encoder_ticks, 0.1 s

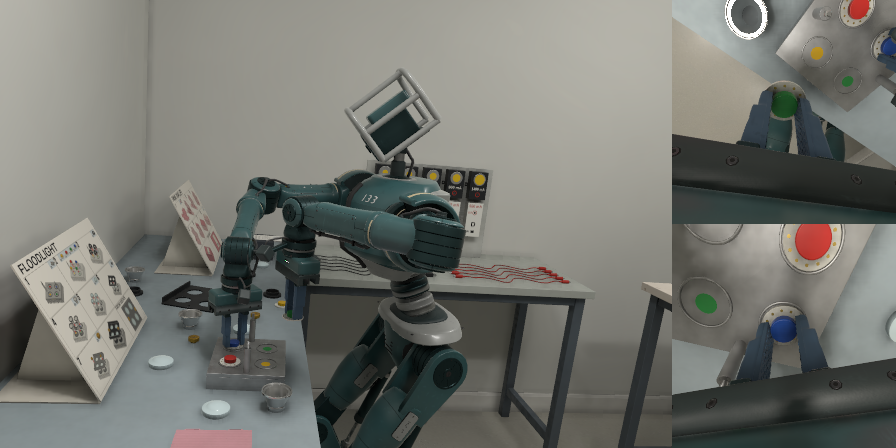R joints 93 -12 -109 65 -78 73 -33, 441 130 53, -1 1 -100, 95 30 0, 24. L joints 115 68 -107 130 -79 89 73, 339 259 172, 0 -1 -100, 23 -97 0, 24. Torso joints 356. Base. Camera 596 1281 574, -30 -93 -20, -95 29 9
3110,1911,807,2789,1163,2881,1674,24,3358,2824,826,3524,1151,3057,2882,24,356,0,0,2048

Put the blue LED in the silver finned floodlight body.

3107,1910,805,2788,1161,2878,1674,14,3358,2824,826,3523,1151,3057,2882,15,356,0,0,2048
